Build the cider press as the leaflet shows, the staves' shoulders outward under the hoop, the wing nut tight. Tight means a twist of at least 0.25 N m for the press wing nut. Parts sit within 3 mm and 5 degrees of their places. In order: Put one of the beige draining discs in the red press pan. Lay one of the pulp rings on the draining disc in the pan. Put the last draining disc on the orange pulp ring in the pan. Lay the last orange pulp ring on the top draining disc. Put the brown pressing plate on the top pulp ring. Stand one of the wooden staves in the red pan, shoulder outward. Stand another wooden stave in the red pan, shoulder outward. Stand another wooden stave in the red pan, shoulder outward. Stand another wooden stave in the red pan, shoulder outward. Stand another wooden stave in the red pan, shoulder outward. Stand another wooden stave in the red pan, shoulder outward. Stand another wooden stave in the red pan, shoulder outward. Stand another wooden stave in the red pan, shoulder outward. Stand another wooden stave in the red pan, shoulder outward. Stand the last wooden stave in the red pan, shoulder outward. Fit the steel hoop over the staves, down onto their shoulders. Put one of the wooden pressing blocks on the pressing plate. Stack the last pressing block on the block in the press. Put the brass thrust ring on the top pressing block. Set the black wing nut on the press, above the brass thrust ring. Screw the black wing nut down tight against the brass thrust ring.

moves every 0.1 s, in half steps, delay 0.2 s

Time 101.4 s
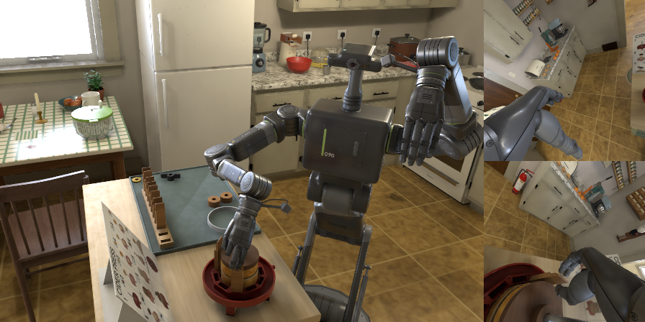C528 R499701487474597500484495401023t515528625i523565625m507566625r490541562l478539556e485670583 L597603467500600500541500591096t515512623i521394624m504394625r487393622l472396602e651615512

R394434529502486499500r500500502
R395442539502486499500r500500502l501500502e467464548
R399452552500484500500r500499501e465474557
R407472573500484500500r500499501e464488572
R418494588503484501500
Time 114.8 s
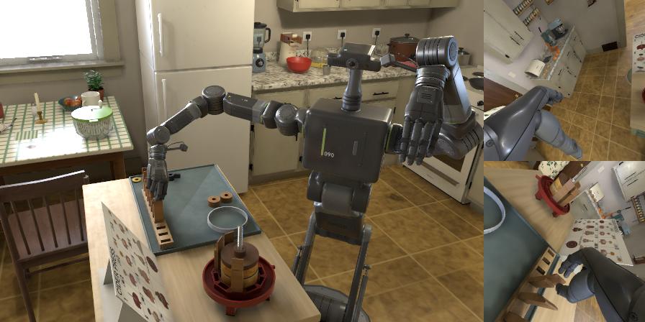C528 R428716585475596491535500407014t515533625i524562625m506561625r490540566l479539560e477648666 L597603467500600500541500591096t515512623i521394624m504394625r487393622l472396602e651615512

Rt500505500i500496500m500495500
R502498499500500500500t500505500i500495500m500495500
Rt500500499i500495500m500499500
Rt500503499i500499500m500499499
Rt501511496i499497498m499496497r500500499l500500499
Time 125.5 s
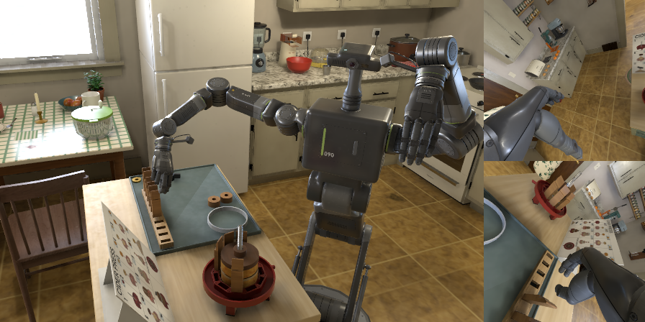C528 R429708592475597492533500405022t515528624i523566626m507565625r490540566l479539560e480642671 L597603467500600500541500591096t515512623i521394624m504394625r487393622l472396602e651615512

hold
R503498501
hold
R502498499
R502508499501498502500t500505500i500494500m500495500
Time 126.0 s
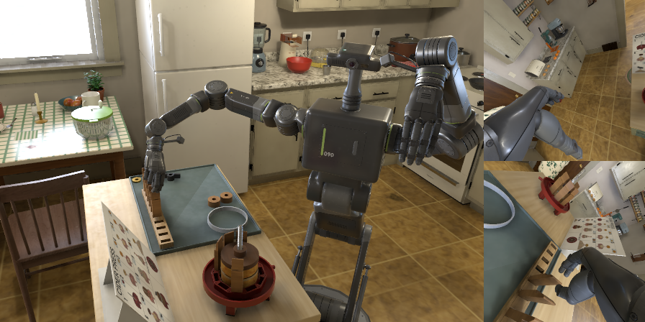C528 R424711596476597491535500406022t515528624i523566626m507565625r490540566l479539560e480643671 L597603467500600500541500591096t515512623i521394624m504394625r487393622l472396602e651615512

R501524497
R502536499503498501500t500505500i500494500m500494500
R502538499t500505500i500494500m500494500
R502528499t500504500i500494500m500494500
R502514499t500505500i500494500m500494500
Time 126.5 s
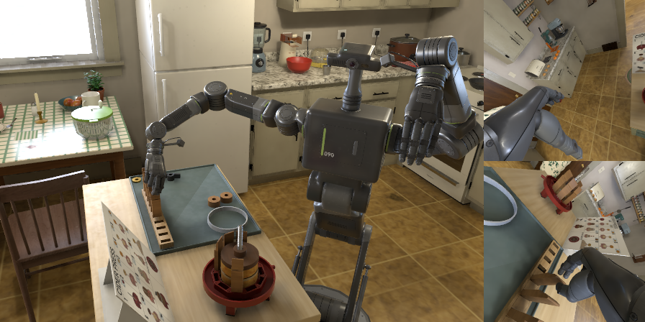C528 R423717596475596491536501407010t515534624i523559626m507559626r490540566l479539560e479645669 L597603467500600500541500591096t515512623i521394624m504394625r487393622l472396602e651615512

Rt500501500i500493500m500494500
Rt500506498i500497498m500498498
Rt501515495i499494497m499495497r500500498l500500498
Rt503524491i498492496m499493495r500500497
Rt503523491i497490496m499491495l501500497
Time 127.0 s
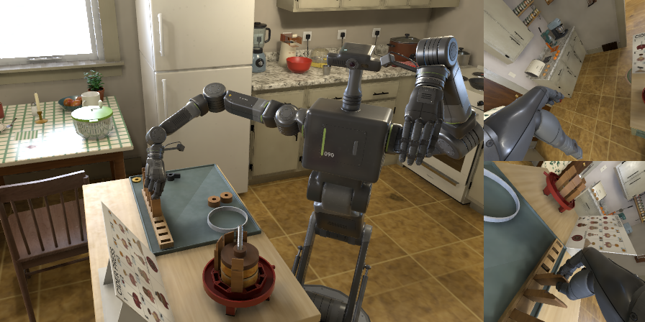C528 R423719596475596492536501407004t515534625i524554626m507554626r490540566l479539559e478646669 L597603467500600500541500591096t515512623i521394624m504394625r487393622l472396602e651615512

Ri497488496m499490495r500500497
Ri497488495r500500497l501501497
Rr500500497
Rr500500497l500500498
Rr500500497l500500498
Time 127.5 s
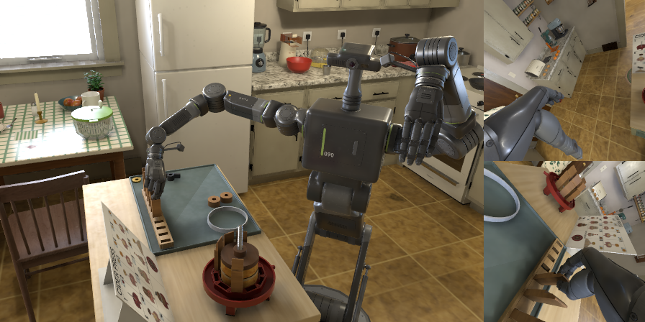C528 R423719596475596491536501407002t515537624i524554626m506555625r490540562l479540555e478646669 L597603467500600500541500591096t515512623i521394624m504394625r487393622l472396602e651615512

R504494499
hold
Rr499501498l500501498
hold
hold
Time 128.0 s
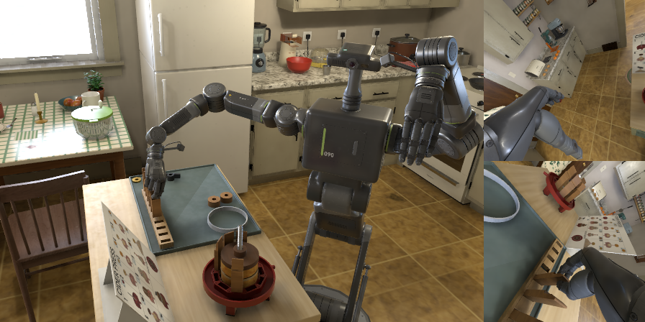C528 R424718596475596491536501407002t515537624i524554626m506555625r490540558l479540552e478645669 L597603467500600500541500591096t515512623i521394624m504394625r487393622l472396602e651615512

R503466501r500502499l500501499
R503432501
R502396499
R504382499
R505374496
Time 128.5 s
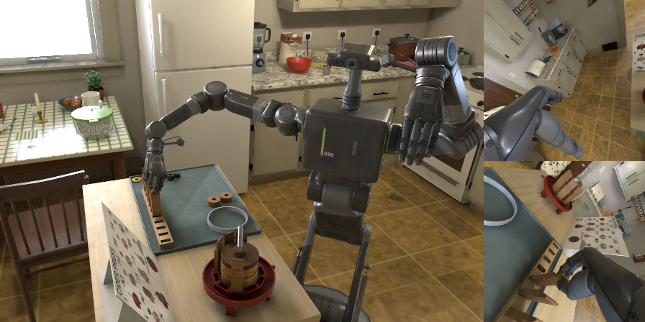C528 R423705596475596491536501407002t515537624i524554626m506555625r490542556l478542551e480643671 L597603467500600500541500591096t515512623i521394624m504394625r487393622l472396602e651615512

R510380486
R527404458
R545434428500498500500
R558466405500496500500
R564488396501496502500
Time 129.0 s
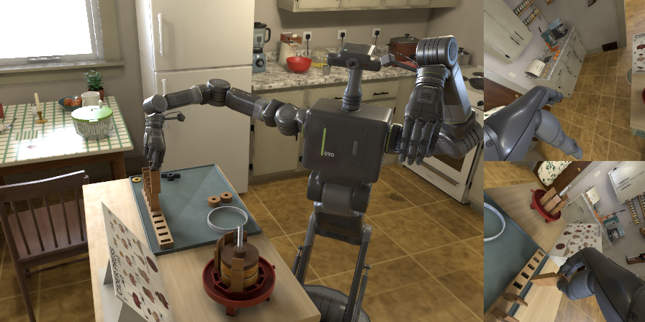C528 R429682587475596491537501407002t515537624i524554626m506555625r490542556l478542551e480642670 L597603467500600500541500591096t515512623i521394624m504394625r487393622l472396602e651615512

R568502393501496502500
R568504393501496502500
R568504393501496502500
R568504393501496502500
R568504395
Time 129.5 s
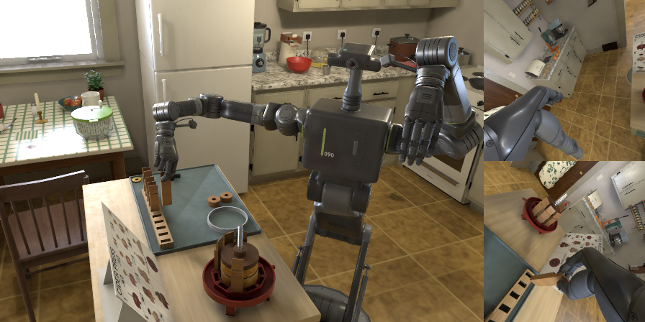C528 R444683561474596492540503408002t515537624i524554626m506555625r490542556l478542551e472655656 L597603467500600500541500591096t515512623i521394624m504394625r487393622l472396602e651615512

R568502395501496502500e487548397
R568504395e493538397
R566502396501496502500e500530398
R567504398501496502500
R566502396
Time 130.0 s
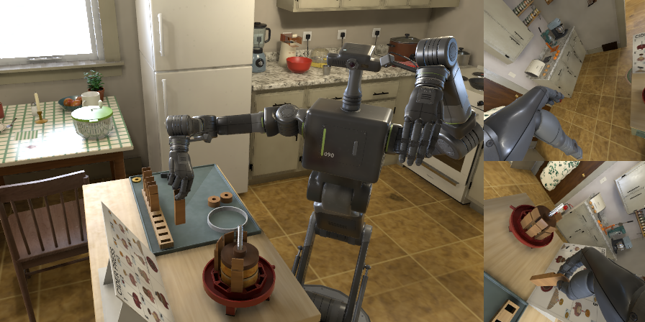C528 R458685537473596492542504409002t515537624i524554626m506555625r490542556l478542551e469667631 L597603467500600500541500591096t515512623i521394624m504394625r487393622l472396602e651615512

R568504395501496502500
R568504395
R568504395499496503500
R569502397499496503500
R567502398501496502500
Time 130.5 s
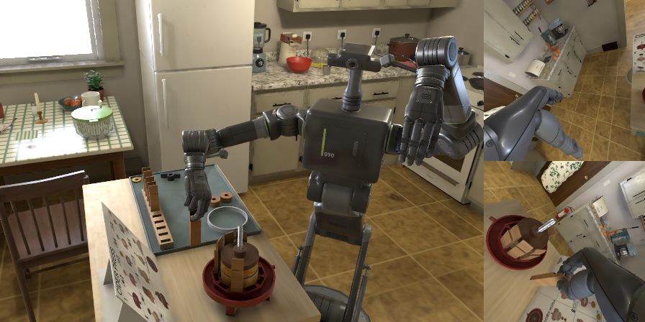C528 R473686511473596492545505411002t515537624i524554626m506555625r490542556l478542551e474670605 L597603467500600500541500591096t515512623i521394624m504394625r487393622l472396602e651615512

R569502397501496502500
R566504396
R568504395499496503500
R569504397499496504500
R572502402499496504500
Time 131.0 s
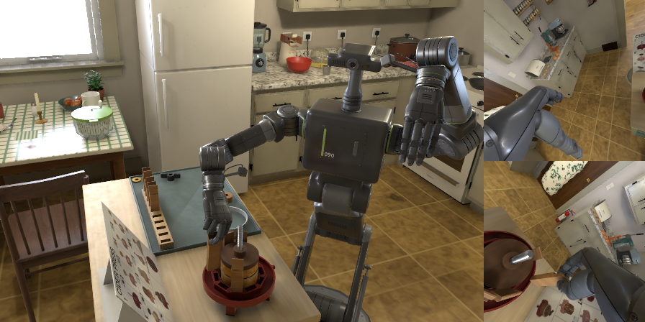C528 R488688485472596492547507412002t515537624i524554626m506555625r490542556l478542551e487668580 L597603467500600500541500591096t515512623i521394624m504394625r487393622l472396602e651615512

R585502423499496503500
R600502450501496502500
R609504494501496502500e529506479
R609508527501496504500e506516498
R582518550505496511500
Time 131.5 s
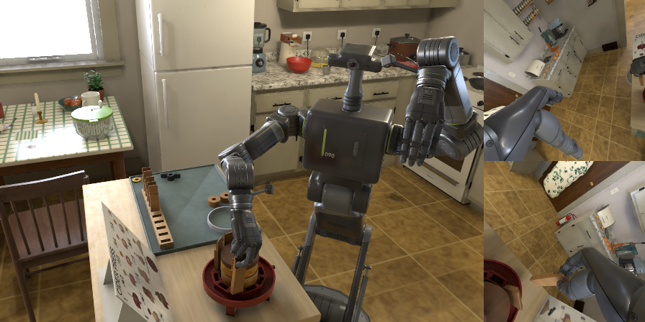C528 R509689468470595492550509414002t515537624i524554626m506555625r490542556l478542551e502664565 L598603466500600500541500591096t515512623i521394624m504394625r487393622l472396602e651615512

R553530555510496520500
R523538554516496526500
R508536546516496526500
R501522529512498517500
hold
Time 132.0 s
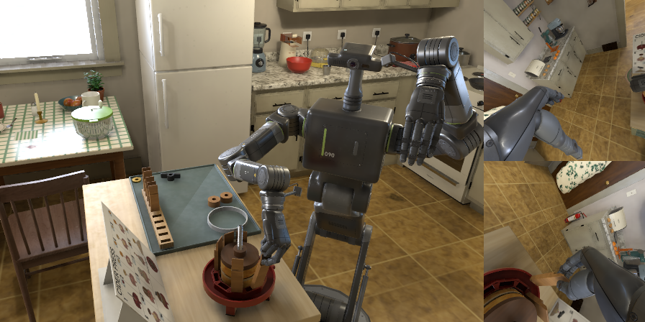C528 R521696480455589499550525417002t515537624i524554626m506555625r490542556l478542551e500668567 L597603467500600500541500591096t515512623i521394624m504394625r487393622l472396602e651615512

R499500504
hold
hold
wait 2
R499498504
hold
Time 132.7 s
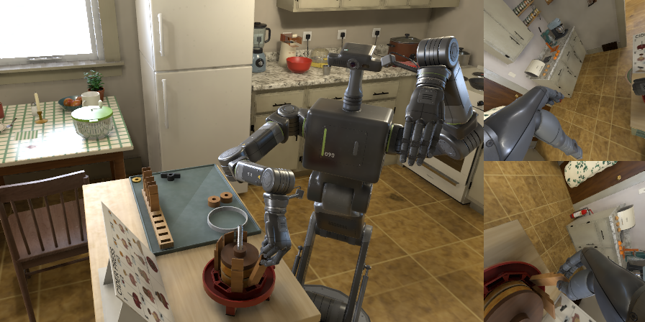C528 R521697481452588501550528418002t515537624i524554626m506555625r490542556l478542551e500668567 L597603467500600500541500591096t515512623i521394624m504394625r487393622l472396602e651615512

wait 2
R498498507
R497498509498500501500
R495506512
R495512512
R493516511
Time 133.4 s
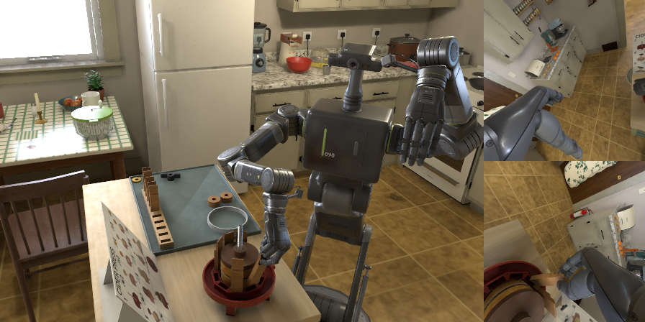C528 R521698483452588501550527418002t515537624i524554626m506555625r490542556l478542551e499669568 L597603467500600500541500591096t515512623i521394624m504394625r487393622l472396602e651615512

R494514508
R498512507
R499510504i497487495r500501499
R501508502
R503506501
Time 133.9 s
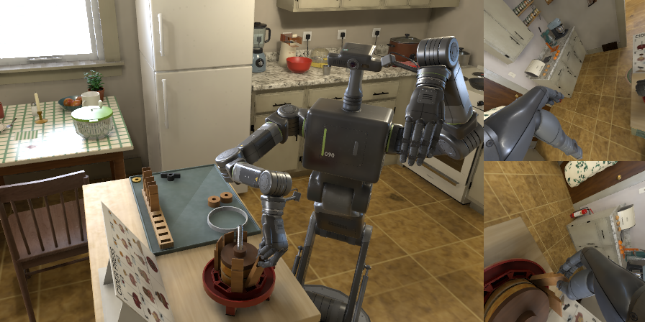C528 R520702484452588501550528418002t515537624i524554626m506555625r490542556l478542551e497671570 L597603467500600500541500591096t515512623i521394624m504394625r487393622l472396602e651615512

R507502502
R511500501
R513500500
R511500501497500499500
R496498508493500490500
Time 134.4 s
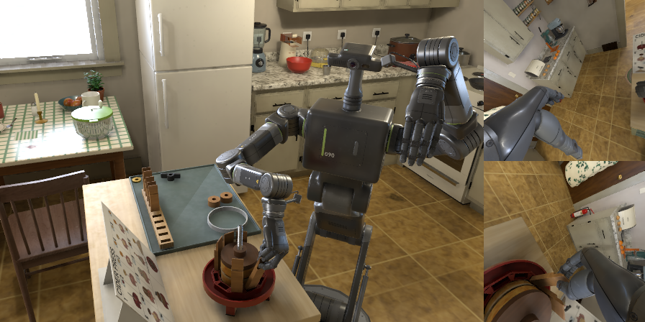C528 R521703484452588501550528418002t515537624i523554626m506555625r490543556l478542551e498672569 L597603467500600500541500591096t515512623i521394624m504394625r487393622l472396602e651615512

R479496515488502481500
R465496521485504473500
R463498524483504472500
R465500521484502474500
R470504518487500479500
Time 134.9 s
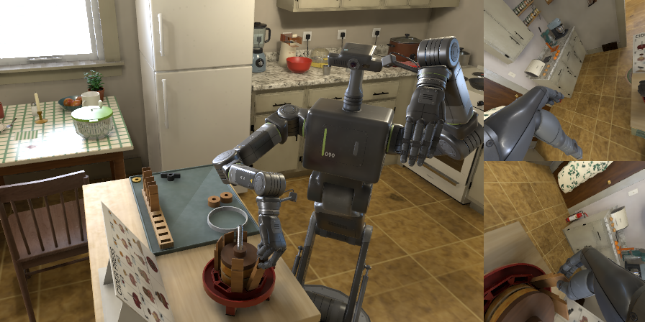C528 R517703486466594492551512415002t515537624i523554626m506555625r490543556l478542551e492677578 L597603467500600500541500591096t515512623i521394624m504394625r487393622l472396602e651615512

R477508513491500486500
R488514510495500491500
R495514506
R497512503
R499506503
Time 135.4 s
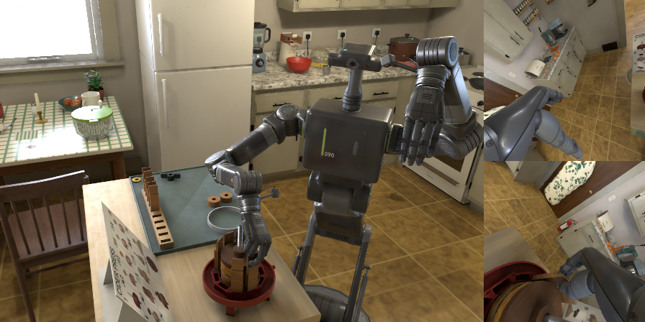C528 R513706489477596486552500414002t515537624i523554626m506555625r490543556l478542551e487682586 L597603467500600500541500591096t515512623i521394624m504394625r487393622l472396602e651615512

hold
hold
hold
R501498502t501511496i499493497m500495498
R501500502t500501500i500499500m500499500
Rt500499500i500501500m500501500
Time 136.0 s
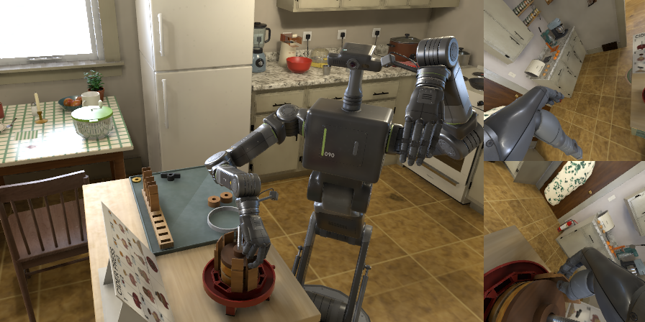C528 R513707489477596486552500414003t515537624i523554626m506555625r490543556l478542551e487682586 L597603467500600500541500591096t515512623i521394624m504394625r487393622l472396602e651615512

Rt500499500i500502500m500502500
Rt500499500i499503500m500503500
Rt500498500i499503500m500503500
Rt501492500i500510500m500508500r500499504l500499503
R501492502t501494500i501508500r500499503
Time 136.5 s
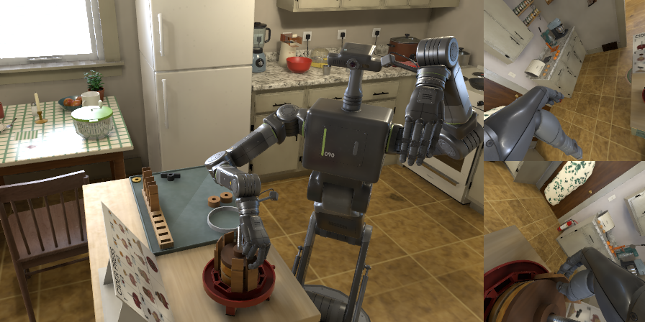C528 R513708489477596486552500414009t514534625i523558626m506558626r490543556l478542551e487682586 L597603467500600500541500591096t515512623i521394624m504394625r487393622l472396602e651615512

R501466502m500506500r500498507l501498506
R501432502r500499504l500499504
R501400502l500500502
R498386507r500500502l500500502e494440479
R484390524
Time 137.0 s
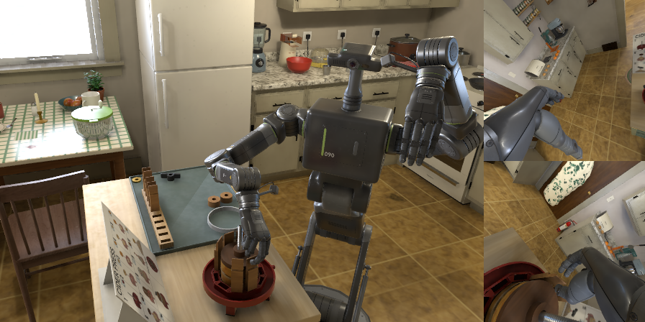C528 R513697489477596486552500414022t515528625i524566626m506565626r490541562l478540556e487678584 L597603467500600500541500591096t515512623i521394624m504394625r487393622l472396602e651615512

R465402544500502500500r500500502
R444432570500504500500r500500502l500500502
R430458586500504500500
R423478595502504499500
R423486595502504499500
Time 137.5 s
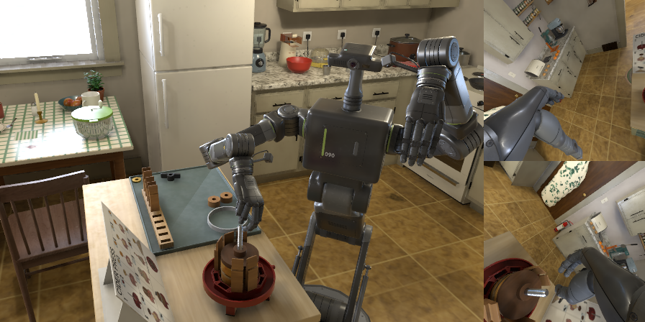C528 R502677503476596486550499413022t515528625i524566626m506566626r490541565l478540559e480668591 L597603467500600500541500591096t515512623i521394624m504394625r487393622l472396602e651615512

R424494594502504499500
R424502594502504499500
R426512592502504499500
R426522592500504500500
R428530591500504500500e485486620
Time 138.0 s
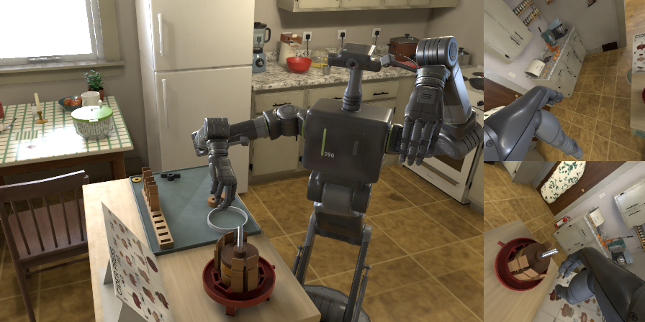C528 R483677526476596487547500412022t515528625i524566626m506566626r490541565l478540559e471669615 L597603467500600500541500591096t515512623i521394624m504394625r487393622l472396602e651615512

R428534591500504500500l501499500
R430534591502506499500
R432536590
R431534588500504500500
R429536589501504502500r500500501
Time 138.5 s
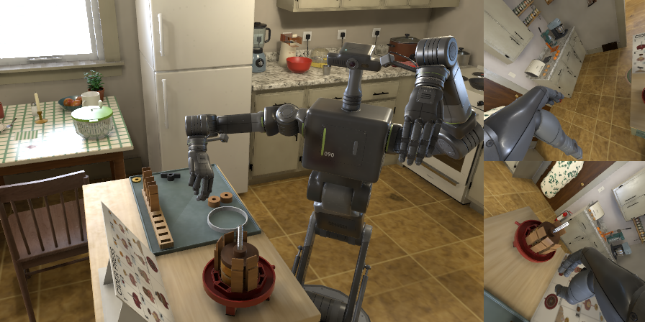C528 R466686548476596488544500410022t515528625i524566626m506566626r490541565l479539559e470663644 L597603467500600500541500591096t515512623i521394624m504394625r487393622l472396602e651615512

R429534589501504502500
R429536589502504499500
R428536591e532430561
R429536589500504500500e527452546
R431536588500504500500
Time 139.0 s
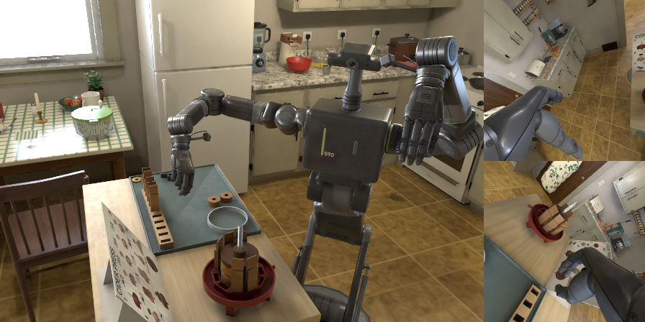C528 R450694568476596489541500409022t515528625i524566626m506566626r490541566l479539560e477645665 L597603467500600500541500591096t515512623i521394624m504394625r487393622l472396602e651615512

R431534588500504500500
R430536591502504499500
R429536589503504501500
R430536586501504502500
R432534586500504500500
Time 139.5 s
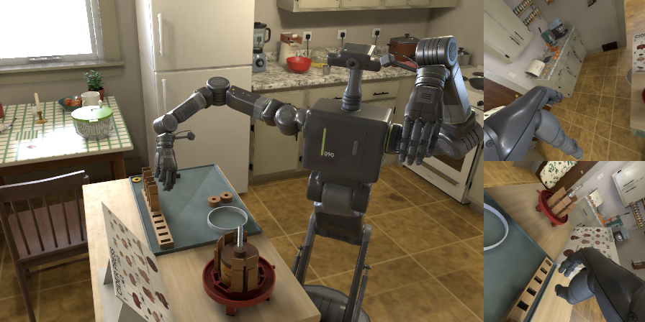C528 R431705592476597490537500407022t515528625i524566626m506566626r490541566l479539560e481639672 L597603467500600500541500591096t515512623i521394624m504394625r487393622l472396602e651615512

R441528575500504500500
R456522555
R478512530
hold
R502498499
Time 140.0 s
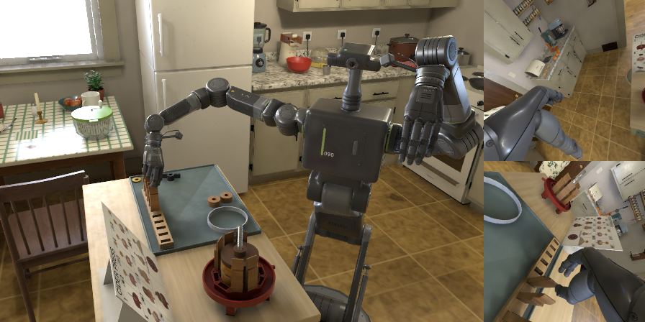C528 R420711606476596491535500406022t515528625i524566626m506566626r490541566l479539560e481642673 L597603467500600500541500591096t515512623i521394624m504394625r487393622l472396602e651615512

hold
hold
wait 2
R504496499
hold
hold
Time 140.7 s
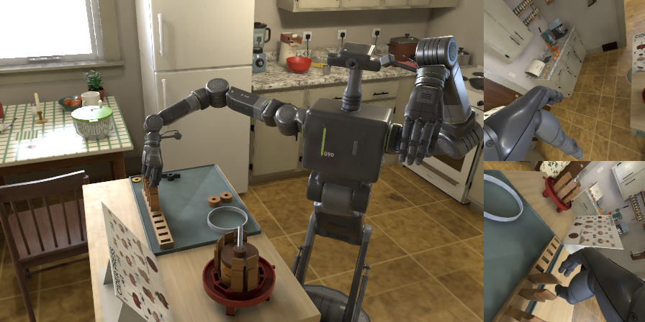C528 R420711606475597491535500406022t515528625i524566626m506566626r490541566l479539560e481642672 L597603467500600500541500591096t515512623i521394624m504394625r487393622l472396602e651615512

hold
R505516496t500504500i500495500m500497500
R506532494t500506500i500492500m500494500
R506542494i500492499
R502534499t500505500i500492499m500494500
R503520501t500505500i500493500m500494500
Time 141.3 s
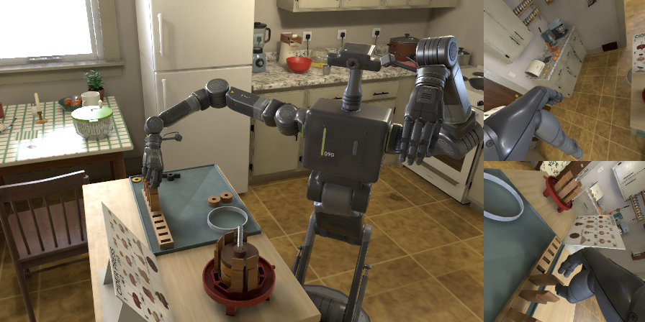C528 R420716605476597491535500406012t515533625i524559626m506561626r490541566l479539560e480643672 L597603467500600500541500591096t515512623i521394624m504394625r487393622l472396602e651615512

Rt500505500i500495500m500494500
Rt500500499i499499499m500494499
Rt500505498i499495498m500498498
Rt501514495i498492497m500495497r500500498l500501498
Rt502523492i498489496m499493496r500500497l500500497
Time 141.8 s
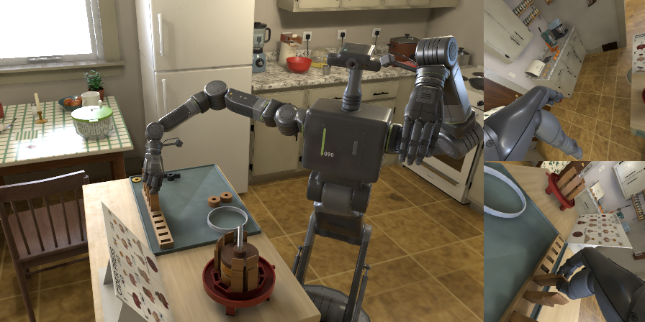C528 R420718605475596491535500406005t515534625i524554626m506554626r490541566l479539560e480644671 L597603467500600500541500591096t515512623i521394624m504394625r487393622l472396602e651615512

Rt502524491i497488496m499491496l501500497
Rm499491495r500500497l501500497
Rr500500497
R502486499i497488495l500500498
R502464499r499500497l500500498
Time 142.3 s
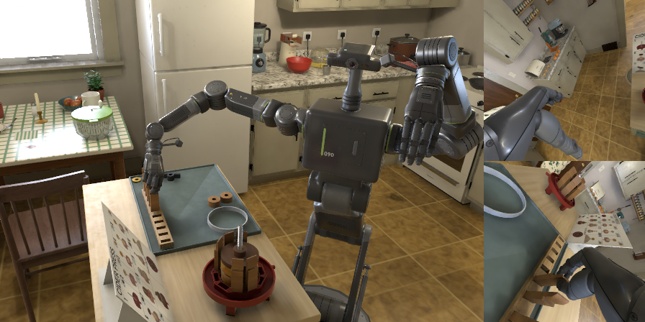C528 R420718605475597491535500406002t515536624i524553626m506554625r491541562l479539555e480644671 L597603467500600500541500591096t515512623i521394624m504394625r487393622l472396602e651615512

R502444499
R502434499t503523491m499491496r500500497l500501498
R519440488501496502500
R549456468503492501500
R578470447503488503500r500501498l500501499
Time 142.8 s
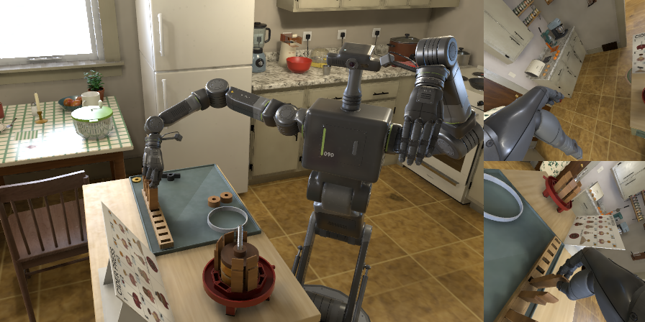C528 R421707605475596491536500407002t515536624i524553626m506555625r490540558l479540553e482641673 L597603467500600500541500591096t515512623i521394624m504394625r487393622l472396602e651615512

R593478436504486505500
R600478429504484505500e507478502
R603480428504484505500r499501499l500501499e500484494
R602480431503484503500e496486489
R604480430501482504500e491498486
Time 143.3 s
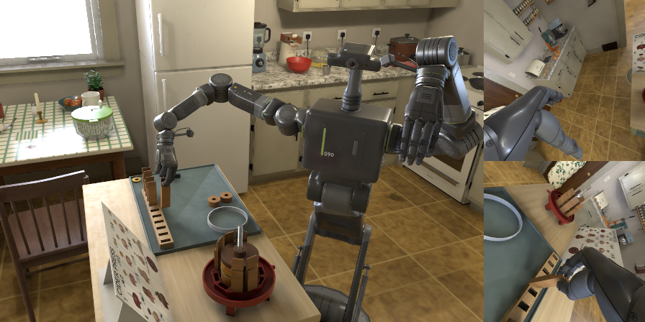C528 R442702589473596491546505411002t515536624i524553626m506555625r490541556l478541551e484636675 L597603467500600500541500591096t515512623i521394624m504394625r487393622l472396602e651615512

R602480431501482504500e485508478
R602480429502484506500e479520473
R602478429502484506500e474530462
R604480430502484506500e468554458
R602480431502484506500e463582440
